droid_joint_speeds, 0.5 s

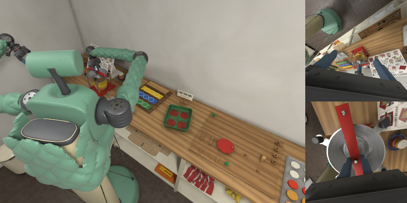R joints 92 3 -95 82 -87 85 15, 758 251 219, 0 0 -100, 90 -45 0, 28. L joints 112 99 -89 111 117 -98 -55, 519 640 423, 12 -41 -90, 96 29 0, 110. Torso joints 760. Base. Camera -454 -516 1098, 70 13 -70, 17 -99 -1

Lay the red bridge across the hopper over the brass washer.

[-0.02, 0.00, -0.02, 0.00, -0.02, -0.02, 0.00, 1.00, 0.00, 0.00, 0.00, 0.00, 0.00, 0.00, 0.00, 0.00, 0.000, 0.000, 0.000, 0.000]
